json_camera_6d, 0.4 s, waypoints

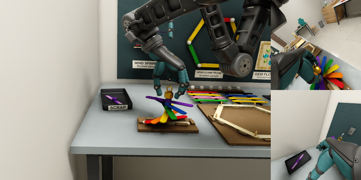R 87 -212 771, -31 95 2, -69 -25 68, 96, tips 15 -12 123, 21 106 124, 4 106 125, -13 107 122. L 98 8 599, -3 95 30, -96 -11 25, 36, tips 15 -21 124, 24 -72 125, 6 -72 125, -10 -41 65. Camera 300, 3 -95 -31
{"right": {"position": [0.087, -0.212, 0.771], "rotation": [-0.654, -0.198, -0.730, -0.687, -0.246, 0.683], "gripper": 0.096, "thumb": [0.015, -0.012, 0.123], "index": [0.021, 0.106, 0.124], "middle": [0.004, 0.106, 0.125], "ring": [-0.013, 0.107, 0.122]}, "left": {"position": [0.098, 0.008, 0.599], "rotation": [-0.273, 0.285, -0.919, -0.961, -0.114, 0.250], "gripper": 0.036, "thumb": [0.015, -0.021, 0.124], "index": [0.024, -0.072, 0.125], "middle": [0.006, -0.072, 0.125], "ring": [-0.010, -0.041, 0.065]}}

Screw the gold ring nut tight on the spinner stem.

{"right": {"position": [0.087, -0.212, 0.771], "rotation": [-0.654, -0.198, -0.730, -0.688, -0.246, 0.683], "gripper": 0.096, "thumb": [0.015, -0.012, 0.123], "index": [0.021, 0.106, 0.124], "middle": [0.004, 0.106, 0.125], "ring": [-0.013, 0.107, 0.122]}, "left": {"position": [0.099, 0.009, 0.599], "rotation": [0.425, 0.289, -0.858, -0.904, 0.102, -0.414], "gripper": 0.036, "thumb": [0.015, -0.021, 0.124], "index": [0.024, -0.073, 0.126], "middle": [0.006, -0.073, 0.126], "ring": [-0.010, -0.041, 0.066]}}
